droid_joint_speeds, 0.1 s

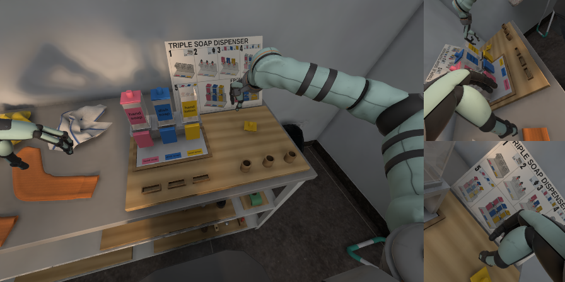R joints 73 66 -58 102 84 -78 71, 581 -225 997, 0 1 -100, 99 12 0, 13, tips 13 20 104, 14 55 105, 5 36 62. L joints 48 89 -27 116 139 -79 -9, 419 263 1060, 1 0 -100, -34 94 -1, 67, tips 12 1 104, 20 -79 105, 6 -79 106. Torso joints 245. Base. Head -14 43. Camera 138 -20 1366, 62 -18 -77, -24 -97 3

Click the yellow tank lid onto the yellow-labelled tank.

[-0.50, 0.20, 0.09, -0.23, -0.16, 0.69, -0.80, 0.80, 0.000, 0.000, 0.000, 0.000, 0.000, 0.000, 0.000, 0.000, 0.000, 0.00, 0.00, 0.00, 0.00, 0.00, 0.00, 0.00, 0.17, 0.000, 0.000, 0.000, 0.000, 0.000, 0.000, 0.000, 0.000, 0.000, 0.000, 0.000, 0.000, 0.00, 0.00, 0.00]
